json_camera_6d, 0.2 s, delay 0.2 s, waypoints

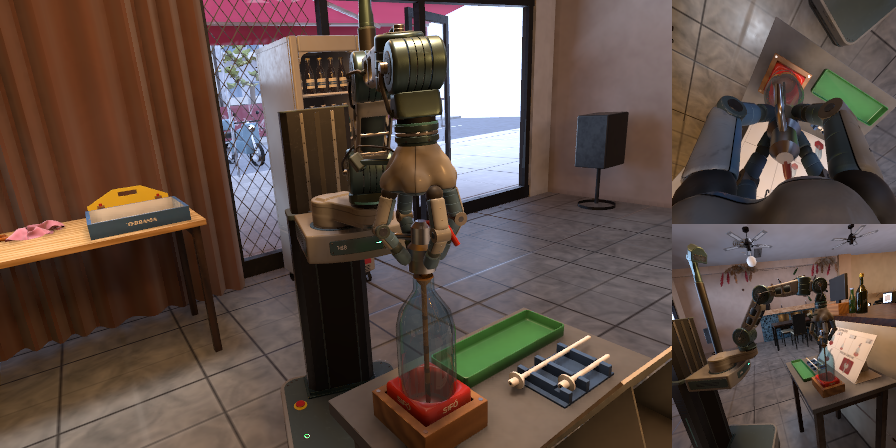R 127 41 637, 10 96 27, 96 -16 22, 34, tips 0 -27 156, 27 0 158, 0 26 158, -27 0 158. Camera 523, -9 -96 -27
{"arm": {"position": [0.127, 0.041, 0.637], "rotation": [-0.257, -0.235, 0.937, 0.962, -0.158, 0.224], "gripper": 0.034, "thumb": [0.000, -0.027, 0.156], "index": [0.027, 0.000, 0.158], "middle": [0.000, 0.026, 0.158], "ring": [-0.027, 0.000, 0.158]}}

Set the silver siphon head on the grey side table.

{"arm": {"position": [0.082, 0.009, 0.651], "rotation": [-0.097, -0.258, 0.961, 0.991, -0.116, 0.069], "gripper": 0.020, "thumb": [0.000, -0.009, 0.147], "index": [-0.009, 0.002, 0.138], "middle": [0.000, -0.008, 0.138], "ring": [0.008, 0.002, 0.138]}}
